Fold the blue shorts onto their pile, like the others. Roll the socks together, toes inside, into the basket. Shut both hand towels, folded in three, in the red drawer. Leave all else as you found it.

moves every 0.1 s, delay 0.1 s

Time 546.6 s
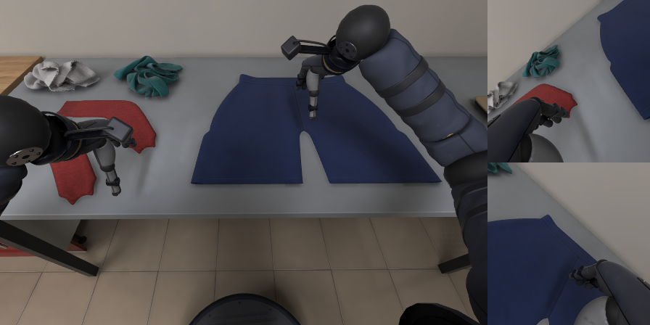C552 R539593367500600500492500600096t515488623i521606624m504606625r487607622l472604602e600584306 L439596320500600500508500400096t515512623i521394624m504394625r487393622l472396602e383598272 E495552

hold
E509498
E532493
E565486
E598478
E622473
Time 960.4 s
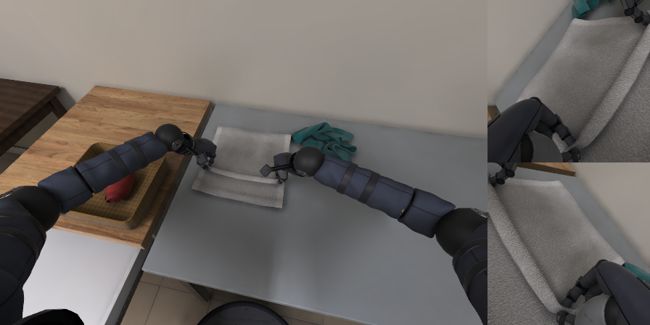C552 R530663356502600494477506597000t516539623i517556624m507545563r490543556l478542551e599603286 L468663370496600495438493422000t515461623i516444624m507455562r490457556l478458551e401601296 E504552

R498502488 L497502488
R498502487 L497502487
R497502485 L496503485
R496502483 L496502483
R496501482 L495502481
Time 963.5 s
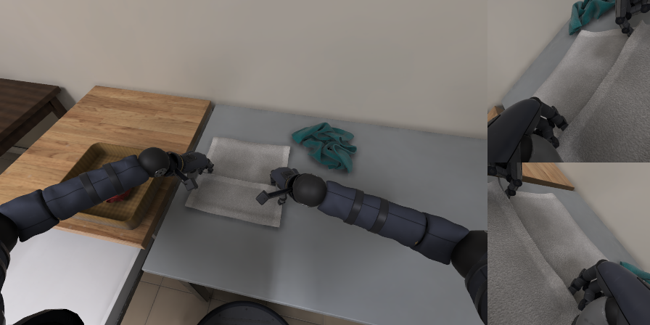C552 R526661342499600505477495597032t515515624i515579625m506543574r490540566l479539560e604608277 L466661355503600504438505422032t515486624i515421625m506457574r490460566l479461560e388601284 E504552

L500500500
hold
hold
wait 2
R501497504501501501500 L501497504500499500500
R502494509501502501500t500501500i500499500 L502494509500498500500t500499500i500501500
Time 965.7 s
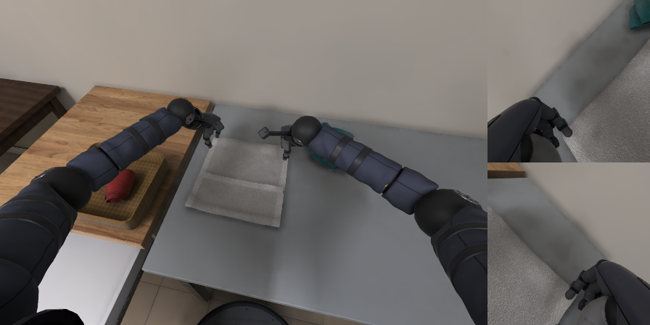C552 R535653380500600499502501600022t515521624i515573625m506543575r490540566l479539559e589600296 L474653394500600499459499409022t515479625i515427625m506457574r490460567l478461560e417598308 E504552

R505506521498503500500t500501500i500499500r499500500 L504505521499496501500t500499500i500501501m500499500l501500500
R504506516499502500500t500504500i500497500r500500499 L503505517t500495499i500503500m500500499l500500499
R503504511500502500500t500499501i500501501r500500501 L503504512500498501500t500502500i499500500m500500501l500500501
R502502506m500500501 L501503506l500500501
Rt500498500 Li500499500l500500501
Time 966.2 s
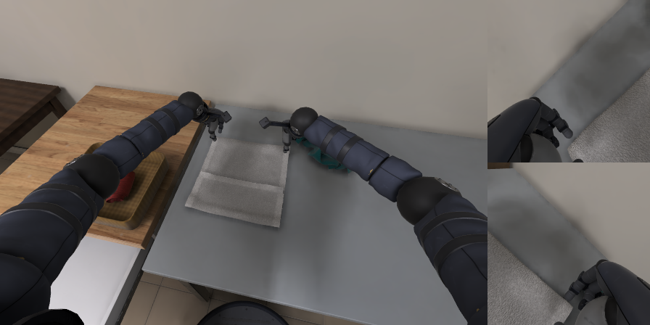C552 R537655388500600497506503600019t515523625i515571626m506543574r490540566l479539559e583598300 L475656402499600497464497407019t515477624i515429625m506456574r490460566l479461560e428596312 E504552

L500500499500500500500
Ll500500499
R500500500r500500499 L500500500
R500502502 L500501502
R500503503 L501502503r500500501
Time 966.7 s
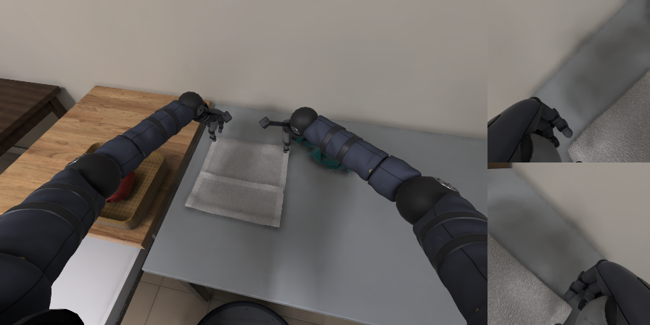C552 R538656389500600497506503600020t515523624i515572626m506543574r490540566l479539559e583598300 L475656402499600497464496407020t515478624i515428625m506456575r490460565l478461559e428596312 E504552

R501505504 L501505503
R501506506 L500507504
R500507506 L501508504
R501508504 L501508504
R501508503 L500508503
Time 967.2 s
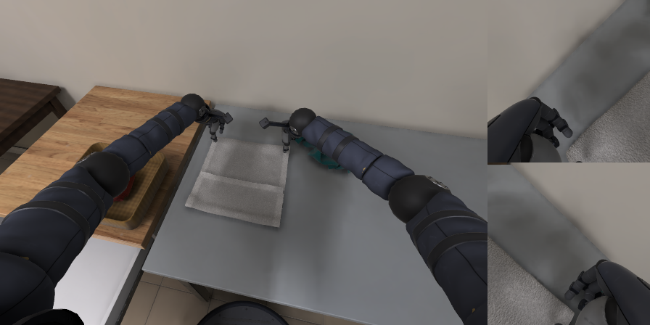C552 R538659391500600497506503600020t515523624i515572626m506543574r490540566l479539559e580599301 L476660404499600497464496407021t515478624i515428625m506456575r490460566l478461559e433596313 E504552

R500508502 L501508502
R500508500500500500500 L500509500
R501509499 L499509500
R500507500 L500507500
R500504500 L501504500
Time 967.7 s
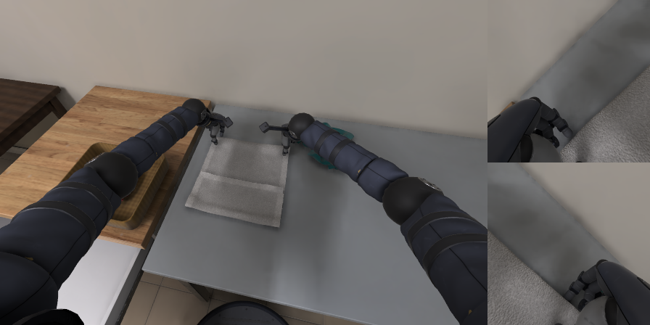C552 R538664392500600497506503600020t515523624i515572626m506543574r490540566l479539559e578600301 L476664405499600497464497407021t515478624i515428625m506456575r490460566l478461559e436597313 E504552

R500502500 L500503499
Ri500498499 Lt501497500i500503500
Rt500505500i500493499m500500499 Lt501497500i500504499m500500499r500500499
Rt501510498i501489497m500500497r500500497l500500498 Li500503500
Rt501515497i501486497l500500497 Lt501496500i500503500
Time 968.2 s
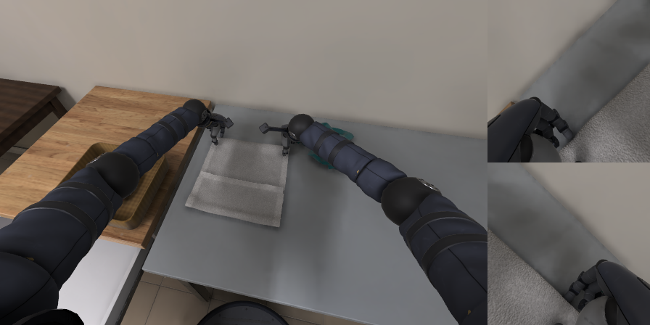C552 R538664392500600497506503600013t515526624i516565624m506543573r490540565l479539559e577600301 L476664405499600497464497407018t514477624i516431625m506456574r490460566l478461559e436597314 E504552

R500502501501500500500t500501500i499500501m500500501r500500501l500500501 L500503500501500500500i500503500m500500501
Ri499505502 Li500504500r500500501
R500501500t500501500i500500501m500501501r500500501l500500501 L499503500t501496500i500504500
Rt501510498i502490497m500500497r500500497l500501498 Li500504500
R500501500501500500500t501515496i502484495l501500497 L499503500501500499500t501492500i500504500
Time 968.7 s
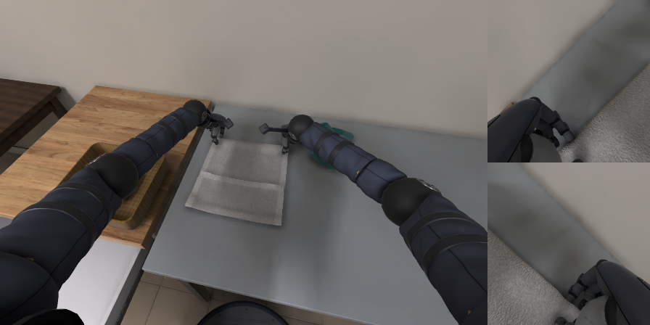C552 R538664392500600498506502600005t516532623i516561624m506543573r490540565l479539558e578600301 L476664405499600498464497407013t515474624i516436625m506457575r490460566l478461559e436597314 E504552

Rt501514496i502487495m500500497r500500497l501501497 Lt500496500i500504500
Rm500500497r500500497 Lt500495500i500505500
R501502501m500500497l500500498 Lt500501500i500505500
Ri501491497m500500497r500500497l500500498 L500504501501500500500t500496499i500504499m500500499r500500499
R501502501501500500500m500500497l500500498 Lt501488497i502511496m500500497r500500497l501499498
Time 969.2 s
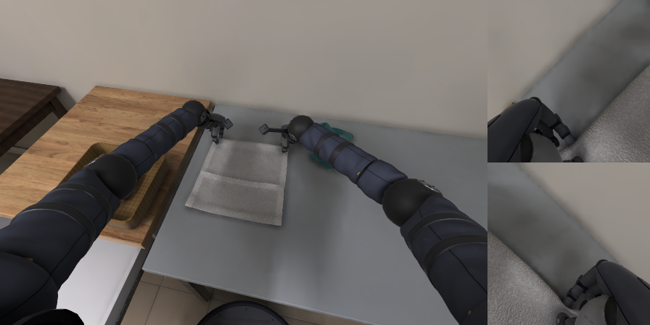C552 R538664392500600499506501600000t516536623i517556623m507543568r490540560l479540554e578600300 L476664406500600499463499407008t515472624i516441626m506456575r490460566l478461559e435597313 E504552

Rt501511496i501490497m500500497r500501497l500501498 Lt502481495i503516494
Rm500500497l500501498 Lt502482495i503515494m500500497r500500497l501500497
Rt501512496m500501498 Lm500500497r500500497l500500498
Rt501513496i502489496m500501498r499501499l500501499 Lt502486496m500500497r500500497l500500498
Rm500501499l500501499 Lm500500497r500500497l500500498
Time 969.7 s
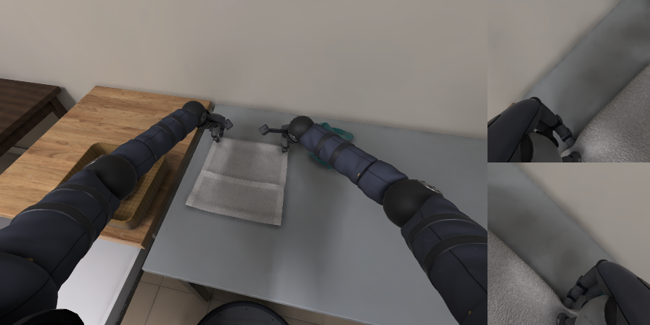C552 R538664392500600500506500600000t515536623i516556623m507544564r490541557l478541552e578601300 L476664406500600499463499407000t515465623i518447624m506456570r490460561l479460556e435598313 E504552

Rr500501499 Li501511496m500500497r500500497l501499498
Rr500501499 Lt502486495m500500497l500499498
Rr500502499 Li502512495m500500497r500499497l500499498
Lt502485495i502512495m500500497l500499498
R501502500 L499503500500500500500
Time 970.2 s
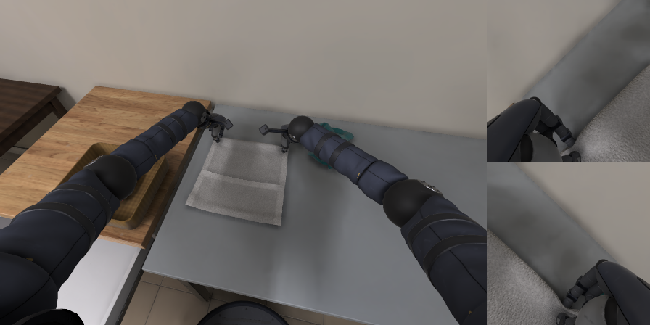C552 R538664392500600500506500600000t515536623i517556624m507545563r490543556l478542551e578601300 L476664406500600500463499407000t515465623i517447624m506456565r490459557l479459552e435598313 E504552

R501498499 L499499499501500500500m500499498r499499499l500499499
R500494499501500499500 L499495499501500499500
R500490497503500499500 L499490498502500499500r500499499
R499486495503500500500i502489496 L499485496503500499500i502513495r500498499e481498497
R499483492503500500500t501513496 L498483493503500499500
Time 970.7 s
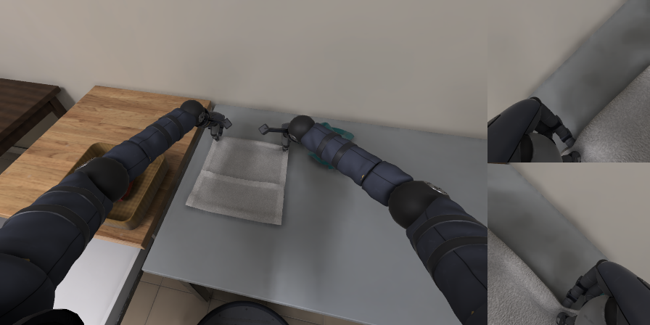C552 R538660390500600503506497600000t515537623i517555623m507545563r490543556l478542551e582601298 L476660404501600503463503407000t514465623i517447624m507455563r490458556l478458551e429598311 E504552

R498482490504499500500 L498482491503501498500
R497484488504499500500 L497483488504501498500t502484495
R497484487504499500500i501488496e516498494 L497484486504501498500
R497485485504499500500 L496485485503501499500
R497485485503499500500t501513495 L496485485503501499500i502514494
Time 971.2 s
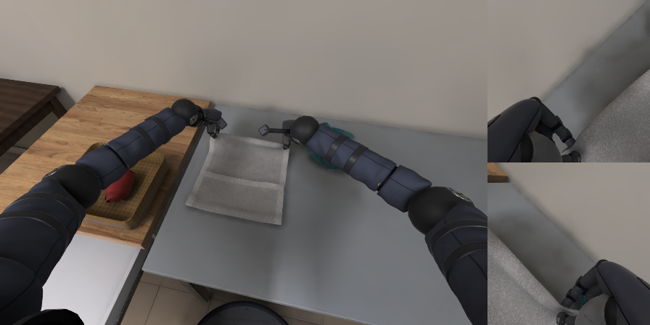C552 R537650384501599511504489599000t515537623i516555624m507545563r490543556l478542551e590600295 L474651398504599510462510408000t514464624i517447624m507455563r490457556l478458551e416599307 E504552

R497486485503499500500t501514495i502487495 L497485485503502498500i503514494
R497486485504499500500 L497486484503502498500
R496487484503498500500 L496486484503501498500
R496487483503498500500 L496488483503501499500
R497489483504499500500 L496490483503501499500
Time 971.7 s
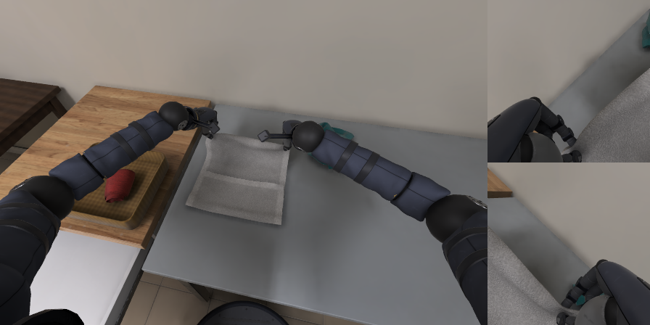C552 R535643376500598518502482598000t515537623i516555624m507545563r490543556l478542551e596601291 L472643389507598516460517410000t516464624i519447625m507455563r490457556l478458551e405600300 E504552

R497491482504499500500 L496491483503502498500
R496493482503499500500 L496492482503502498500
R496494481503498500500e509500493 L496494481503502499500
R496495480503498500500e509500492 L496495480503502499500
R496495480503498500500e508502491 L496495480503502498500
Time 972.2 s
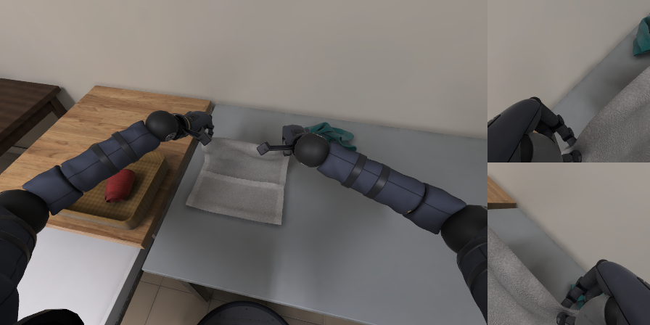C552 R532639366500597524499476597000t515537623i516555624m507545563r490543556l478542551e601602286 L470639379510597522458524412000t516464624i519447625m507455563r490457556l478458551e396600293 E504552

R496496479503498500500e507503491 L495495480503502498500
R496497479503498500500e507504491 L495497479503501498500
R495498480503498500500e506504491 L495498479503501498500
R496499480503499500500e505504491 L495499480503502499500i500515494
R496501480503499500500 L496501481502502499500
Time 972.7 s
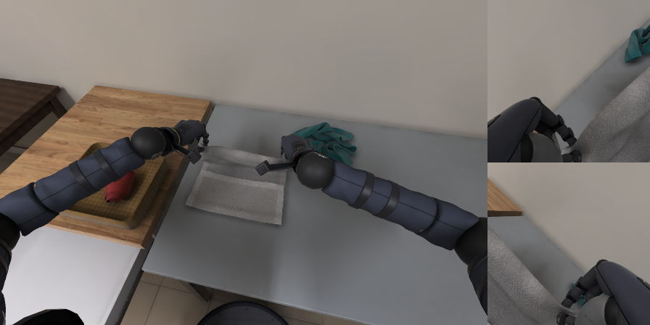C552 R530637354499595530496469595000t515537623i516556624m507545563r490543556l478542551e605604281 L468637368514595528456531415000t515464624i518447625m507455563r490457556l478458551e388600283 E504552

R496503480502499500500 L496503481502501499500t501484495
R496506481502499500500 L495506481502501499500
R496508481502499500500 L496508481t502483494
R496510481502499500500 L496509481501501499500i503516493e490498485
R496511482502499500500 L496511481502502499500
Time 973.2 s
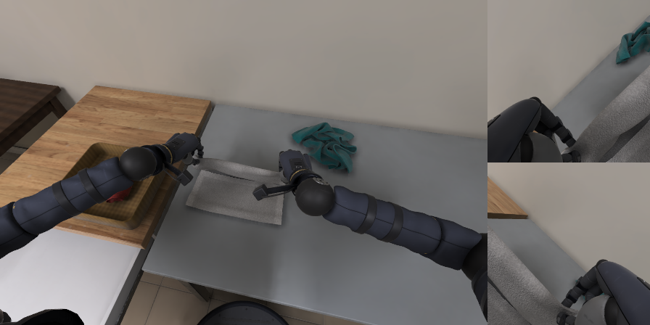C552 R528640344498594535494465594000t515538623i516556624m507545563r490543556l478542551e606608275 L465640358516594530455534417000t515464624i516447625m507455563r490457556l478458551e382600275 E504552

R496511482502499500500 L496512482
R496512482501499500500t501514495 L496512483501501499500
R497512484500499500500e502504493 L496512484
R497512486499499500500 L497512485499501500500
R497513486498499500500 L497513487498501501500
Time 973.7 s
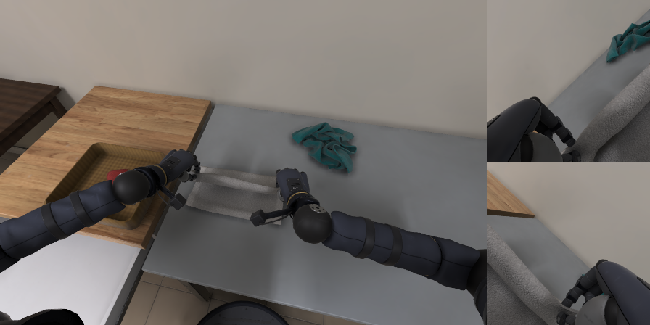C552 R526647335497593536492464593000t515538623i516556624m507545563r490543556l478542551e607611270 L463647349518593531454536419000t515464624i517447625m507455563r490457556l478458551e379601267 E504552

R497514487497499500500 L497514487497501502500
R497515488496499500500 L498515487497500502500
R497516488496500500500 L498516488497500502500
R498515489497500500500 L498515489497501501500
R498514491497499499500 L498514491497501501500
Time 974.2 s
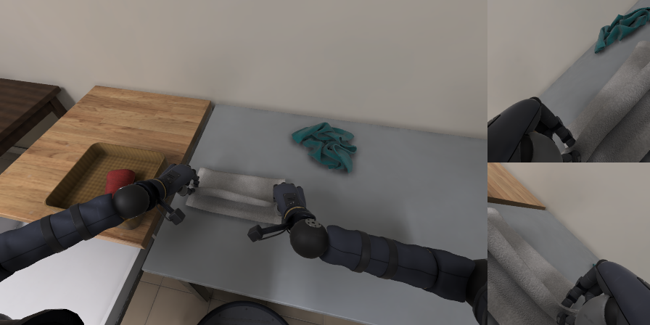C552 R524655328497595530492470595000t515538623i516556624m507545563r490543556l478542551e606614266 L462655342515595526452530418000t515464624i517447625m507455563r490457556l478458551e378602263 E504552

R499512493 L498512493
R499509495499500500500 L499509495499500501500
R499505497499500500500 L499505497499500501500
hold
hold
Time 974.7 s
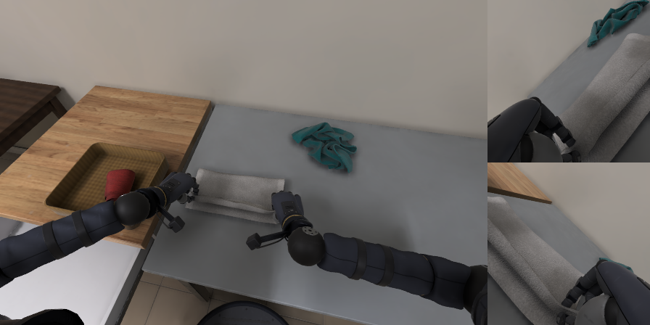C552 R523659325498596527491472596000t515538623i516556624m507545563r490543556l478542551e605616265 L461659339514596524451527417000t515464624i517447625m507455563r490457556l478458551e378603262 E504552

hold
R500499499t501513496i502488496r500500501 L500499499t502485495i503514495m500500501r500500501
Rt501505498i501496498m500498503r500499502l500499501 L500499498t501492497i501505497m500502503r500501502l500500502
R500499498499500500500t500495500i499506500m500499507r500499505l500499504e501497504 L500499498499500501500t500504500i498492500m500501509r500501505l501503505
R500499499498500500500t500494501i499507501r500498505l501498505 L500499499498500501500t499502500i497493500m500500508r500502505l501502504
R500498500497500500500t500488501i499512501m500500504r500499504 L500499500498500501500t500511500i497486500m500500506r500501504l500501503
R500498500497500500500t499492501i499507501m500500502l500500502 L500499499498500501500t500506500i499493500m500500503l500500502
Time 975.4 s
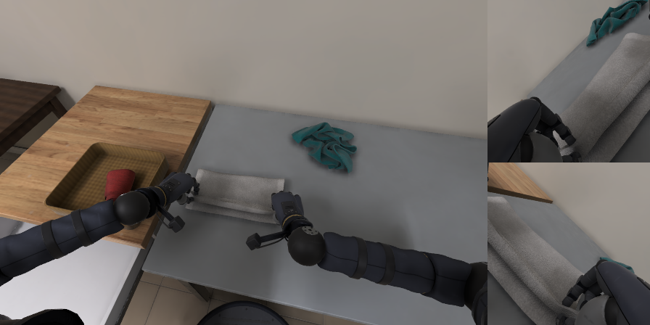C552 R523659325498597525491474596005t515533624i515562625m507543569r490541561l478540555e605615267 L461659338513597522451525417003t515466624i516440625m507456571r490459561l479460555e378602263 E504552

R499499499497500500500t500492500i500507500m500500502r500500502l500500502 L500498499497500502500t500510500i499490500r500500502
R499499499497500500500t500497500i500502500m499500502r500500502 Lt500504500i500497500m500500501r500500502l500500502
R499498499497500500500t500494500i500506500m499500502r500500502l500500502 L500499499498500501500t500507500i500493500r500500502
R500499499497500499500t500497500i500503500m500500502r500500502 L500499499497500501500t500504500i500497500r500500502l500500502
R500499499498500499500t500493500i500507500m500500502 L500498499497500501500t500507500i500493500
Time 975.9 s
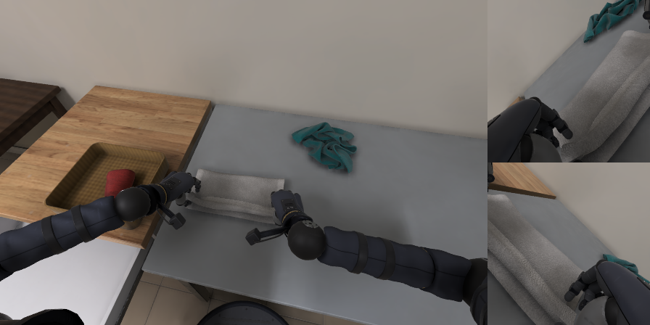C552 R523658324498598520491480598020t515522624i515572625m506543572r490541564l478540558e605614268 L461658338510598518451520416020t515478624i515428625m507456574r490459564l478460558e378601265 E504552

R500499499498500500500t500497500i500503500r500499501 L500499499498500502500t500504500i500496500r500501501
R500499500497500500500t500494500i500506500r500499501l501499501 L501499499498500502500t500506500i500494500r500501501
R500499500497500500500 L501499500498500501500
R500499500497500500500 L500499500497500501500
R500498498t500498500 L500498498
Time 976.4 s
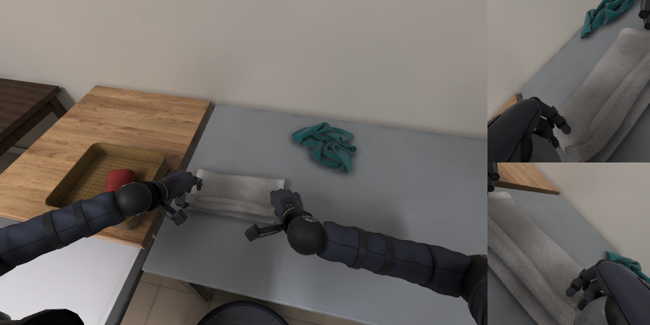C552 R523658324498599515491485598031t515515624i515579625m506543574r490540566l479539559e604614269 L461658337508599513450515415031t514485624i515421625m507457574r490460566l478460559e378600267 E504552

R500496495498499499500i500501500 L499496495498501501500i500499500
R500494491t500497500i499502500 L497494492t500503500i500498500
R500489489498498500500 L495489491499502501500i500498500
R502486489498497500500t500496500i500504500 L493485491498503501500t500504500i500496500
R504483493499496500500t500496500i500504500 L492483495499504501500t501504500i500496500
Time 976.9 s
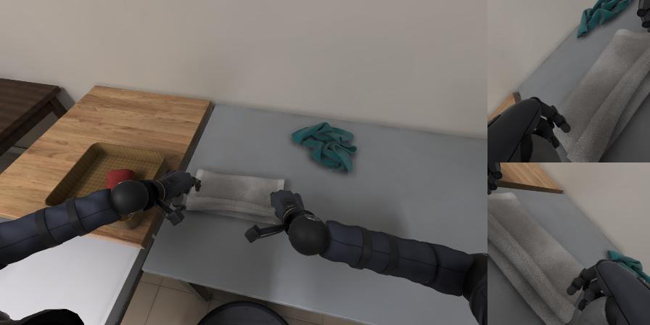C552 R523654320499599511488489599035t515512624i514581625m506543574r490540566l479539559e606612269 L459654334506599510448512416035t514488624i515419625m507457574r490460566l478460559e375595267 E504552

R507482497499495500500 L492483500500505501500
R510482500500494500500t500495500i500504500 L490482503500506500500t500504500i500496500
R512483500500495500500i500504500 L489482505499506500500t500503500
R511486500500496500500t500496500i500504500e515483500 L491485505499504500500t500504500i500496500
R508489500500497500500 L494490504500503500500
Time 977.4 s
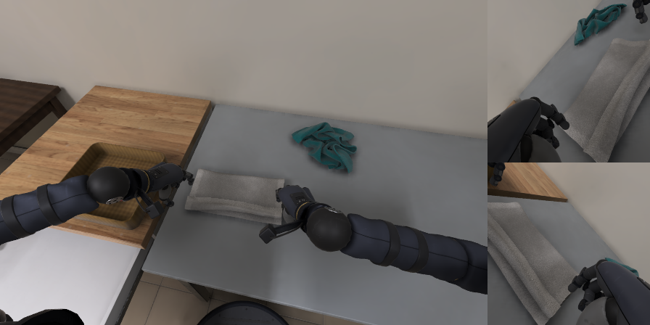C552 R527645318498599510480489597044t515506624i515587626m506543574r490540566l479539559e612606269 L454645334506599508440510420043t515493624i515413625m507457574r490460566l478460559e371587267 E504552

R505494500 L496495503
hold
hold
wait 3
L501501499
hold
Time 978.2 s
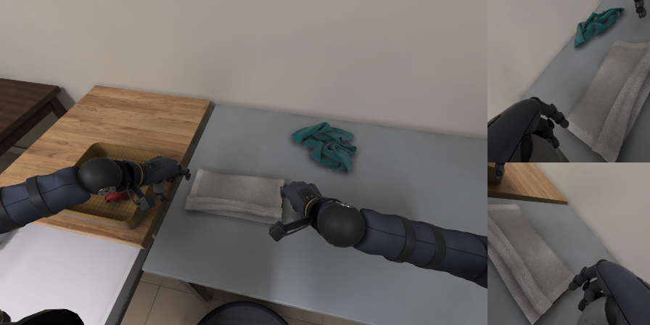C552 R530642318498599510477489597047t515504624i515589625m506543574r490540566l479539559e615603269 L453642335506599508438510422047t515496624i515411625m507457574r490460566l478460559e370584267 E504552

hold
hold
R497500506 L505500503
R493501513501500500500t500501500 L511500507501499499500t500499500i500501500
R490501518502501500500t501505500i501495500m500500499r500500499l500500499 L516501510e509511512
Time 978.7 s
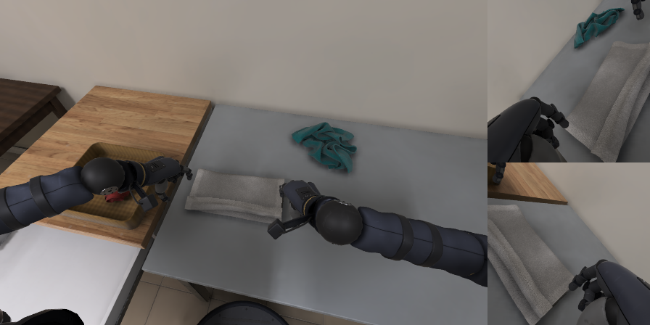C552 R528642321498599511477489597047t515505624i515589625m506543574r490540566l479539559e613603271 L455642337507599509439511422047t515495624i515411625m507457574r490460566l478460559e371586268 E504552

R488501521t500502500i500498500m500501500r499500500l500500501 L518502511501499499500t500498500i500502500
R488503523502501501500t500505500i500495500r500500499l500500499 L520503512502499499500i500501500
R488504523502502501500t500501500i500499500m500500501r500500501l500500501 L521504512502498498500i500502500
R488505522503502501500t500499500i500501500 L519505512502498499500t500499500i500501500
R489506520t500499500i500501500 L517506510502499499500t500499500i500502500
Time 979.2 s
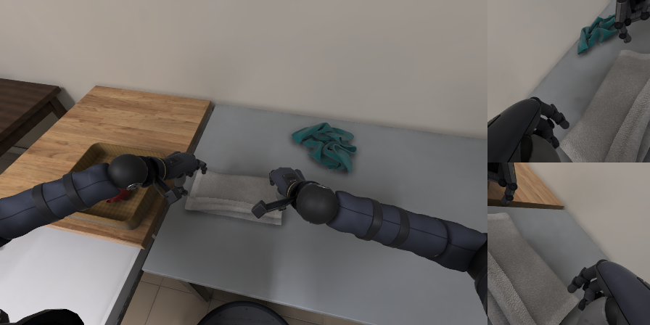C552 R521644333497599515480485597041t515508624i515585626m506544574r490540566l478539560e605607277 L466645343509599512441515421044t515494624i515413625m507457574r490460566l478460559e379596275 E504552

R491507516502501500500 L515507509502499498500t500498500i500501500
R492507514503502500500 L513507508502498498500t500499500i500501500
R494508511503502501500t500505500i500495500m500500499r500500499l501500499 L510508506502498499500t500498500i500501500
R496509508503501501500t500501500i500499500m500500499 L507509505502499499500t500499500
R498511505502501500500t500505500i500496500l500500499 L505511504502499499500t500495500i500506500r500500499l501500500
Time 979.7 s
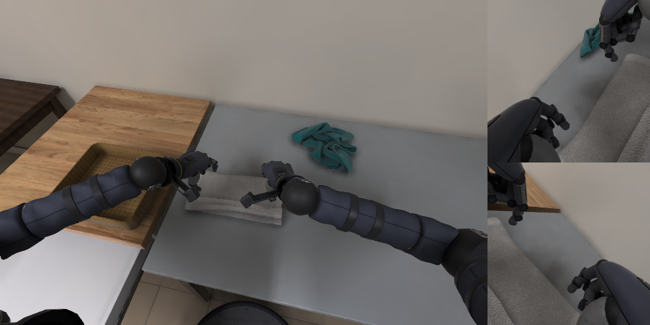C552 R518649341497598519483481597038t515510624i515583626m506544574r490540566l479539559e600610279 L472649348511598515443519420041t515492624i515415625m507457574r490460566l478460559e385602278 E504552

R499512502501501500500t500499500i500501500m500500501e497503499 L503512502502499499500t500499500i500501500r500500501
R499514501501501501500e499503498 L501514501r500500501
R500515501i500502500l500500501 L500515501
R500514500 L500515501l500501500
R500512500 L500511500
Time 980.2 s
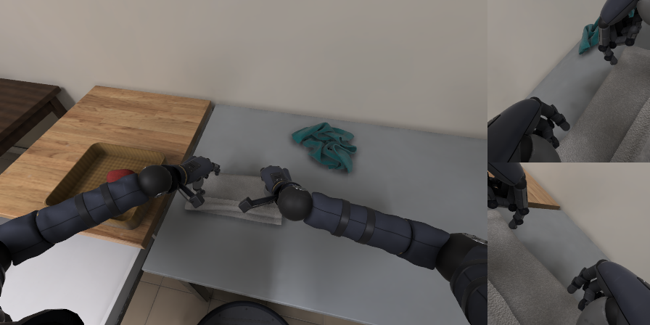C552 R517656342496598520484479597039t515510624i515584626m506544575r490540566l478539560e599612278 L473657349512598517444521420039t515491624i515416625m507457574r490460567l479461559e387606276 E504552

R500507497 L499506497
R499502494 L499502494r500500499
R498500491 L498500492
R497500488 L498500490
R497500487 L498500488
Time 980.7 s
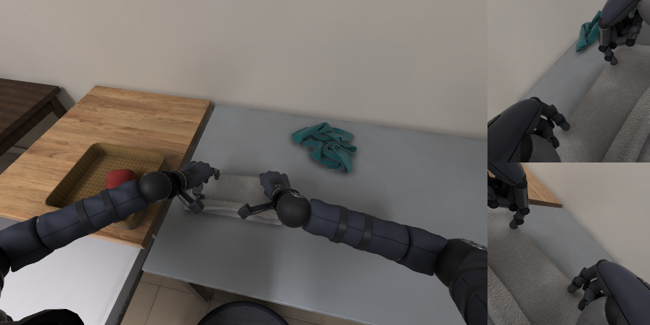C552 R516658338496598520484479596039t515510624i515584626m506544575r490540566l478539560e598614275 L473658345512598517444521420039t515491624i515416625m507457574r490460566l479461559e386607274 E504552

R498500487 L497500486
R497499486 L496500486
R497500486 L497500486
R497500487e501501498 L497499486
R498500488 L496500486
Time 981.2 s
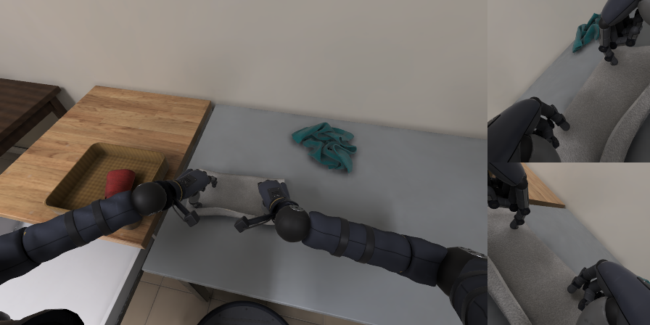C552 R515658331496598520484479597039t515510624i515584626m506544575r490540566l478539560e599616273 L471658338512598517444521420039t515491624i515416625m507457574r490460566l479461559e383606269 E504552

R498500489 L497500485
R497500488 L497500485
R497501488 L497501486
R497502488 L497502486
R498502489 L497503486e495496492
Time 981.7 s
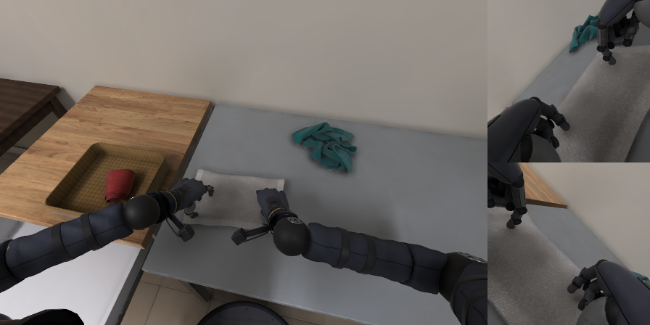C552 R513659324496598520484479597039t515510624i515584626m506544575r490540566l478539560e598618270 L469659330512598517444521420039t515491624i515416625m507457574r490460566l479461559e380605263 E504552

R498502489 L497503486e495496493
R497503488 L497502486
R497502487 L497502486
R497501487 L497501487
R498502488 L498501488
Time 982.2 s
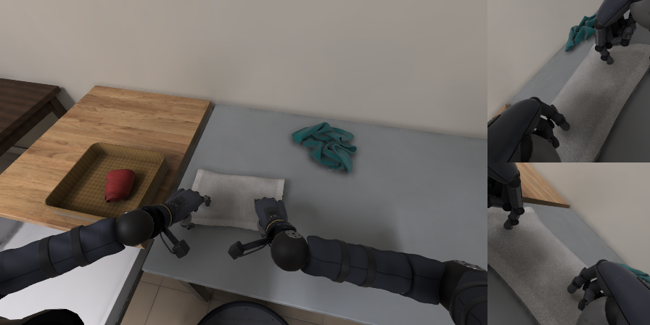C552 R512660318496598520484479597039t515510624i515584626m506544575r490540566l478539560e598620267 L467660322512598517444521420039t515491624i515416625m507457574r490460566l479461559e377603258 E504552

R498501490 L499501491
R498500493 L499501493
R499500496
hold
hold
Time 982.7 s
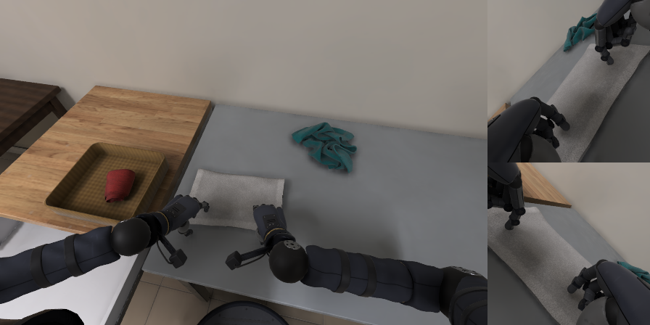C552 R511660314496598520484479597039t515510624i515584626m506544575r490540566l478539560e597621266 L467660319512598517444521420039t515491624i515416625m507457574r490460566l479461559e376602256 E504552

L500500500
hold
R501501501502500500500e502498502 L500501501501500499500
R501501502504500500500 L500502502503500498500
R501501503504500501500 L500502504504500497500
R501501504504500501500 L501502506504499497500
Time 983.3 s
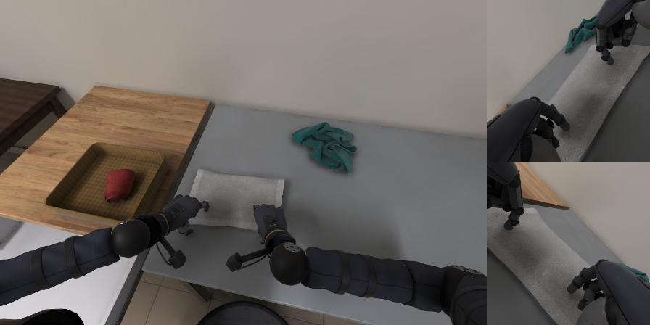C552 R511660315496597525484475596039t515510624i515584626m506544575r490540566l478539560e598621266 L467661320514597520445525420039t515491624i515416625m507457574r490460566l479461559e376603255 E504552

R502501505 L501501507
R502500506501500500500 L502500508
R501499506 L502499509
R501499506 L502499509
R501499506 L502499508
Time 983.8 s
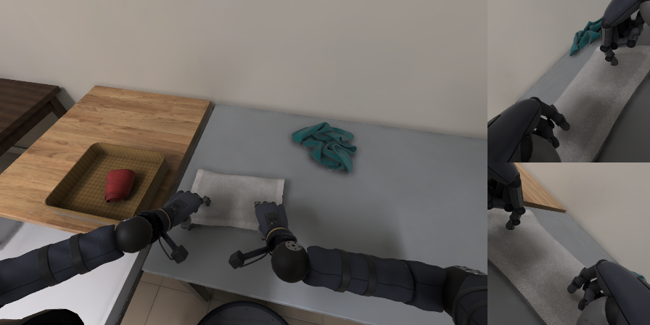C552 R512660318496596527484472595039t515510624i515584626m506544575r490540566l478539560e598620266 L468661324516596522446527420039t515491624i515416625m507457574r490460566l479461559e378604255 E504552

R501499506 L502499508
R501499506 L502499508
R501499506 L502499509
R502499506 L502498509
R502499507 L502498508
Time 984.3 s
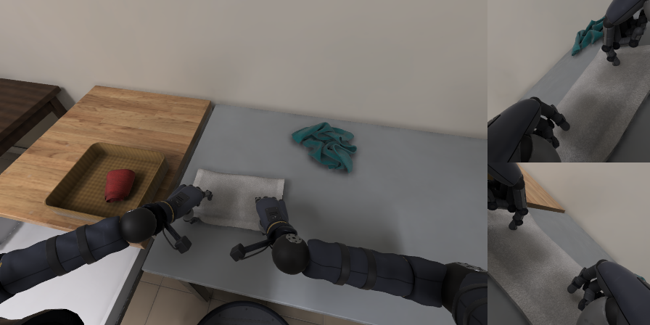C552 R513660322496596527484473595039t515510624i515584626m506544575r490540566l478539560e599619267 L469660329515596522446527420039t515491624i515416625m507457574r490460566l479461559e379606260 E504552

R501499506 L501498507
R501499505 L501499507
R501499504 L501499506
R501499503 L501499504
hold
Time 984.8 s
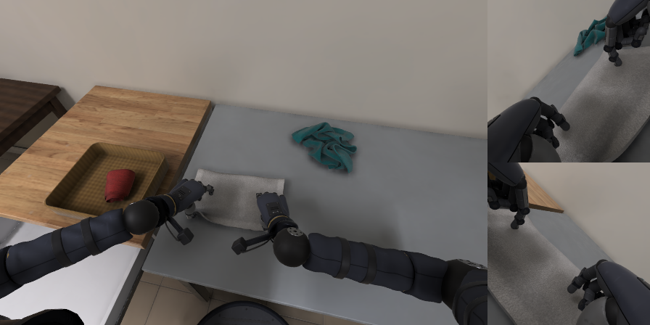C552 R514659324496596527484473595039t515510624i515584626m506544575r490540566l478539560e599619268 L470659333515596522446527420039t515491624i515416625m507457574r490460566l479461559e380606262 E504552

R500500501
hold
hold
R500498499499499500500t500501500 L499500497500501500500t499499500i500501500
R501496499499498500500t500502500i500498500 L498499493499501501500
R502494498498496500500t500505500i500496500m500500499l501500499 L496498488498501502500t500495500i501506500
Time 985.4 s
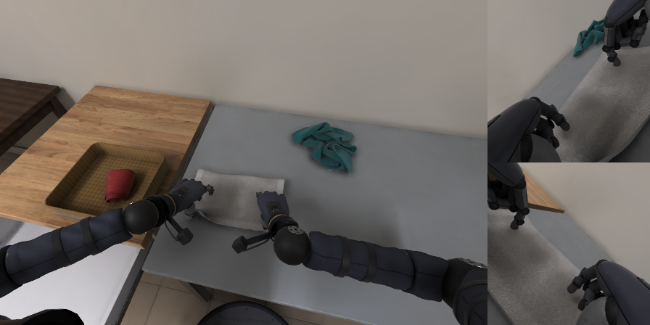C552 R514658325495596526483473595038t515510624i515584626m506544575r490540566l478539560e599618269 L469659331515596522445526421039t515490624i515417625m507457574r490460566l479461559e380605262 E504552

R502493497497495499500t500503500i500497500l501500500 L495498486498502502500t500497500i500504500
R503493496497495499500t500503500i500497500 L494498486497502502500t500496500i500504500
R503495495497495499500t501508499i501492499m500500498r500501498l500500498e509490504 L493498487497501502500t500491500i500508500m500500498r500499498l500499498
R504496494497493499500t500501500i500498500m500500501r500500501l500501500e512487504 L494497489497501502500t500499500i500501500m499500500r500499500l500499500
R506497493497491499500t500506499i500493499m500500499r500500499l500500499 L494497490497502502500t501495500i501506500m500500499r500500499l500500499
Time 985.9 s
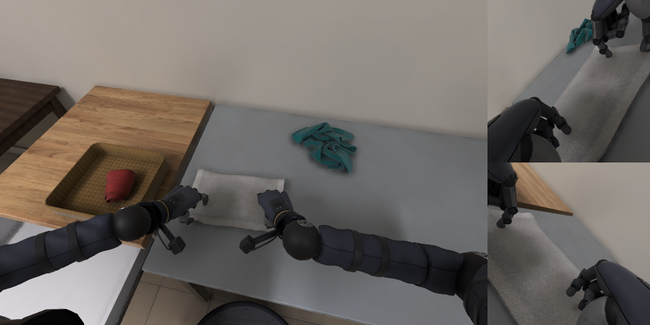C552 R515656322494598520472479594027t515518624i515576625m506544573r490540565l479539559e604613271 L466658324512598516442520421026t515482624i515425625m506456573r490459565l479461558e376600260 E504552

R507497492497489499500t500500501i499500500m500500501r500500501l500500501 L493497492497502502500t500500501i500499500m500500501r500500501l500500501
R507498491497488499500t500504500i500495500 L492497492497501502500t500497500i500501500m500500501
R509498490497488499500t500501500i500500501r500500501 L492497492497501502500t500497500i500503500
R510498487496488498500t500504500i500496500 L492496493497501502500i500502500
R511498486497489498500t500502500i500498500 L492496495497501503500t500495499i500504499
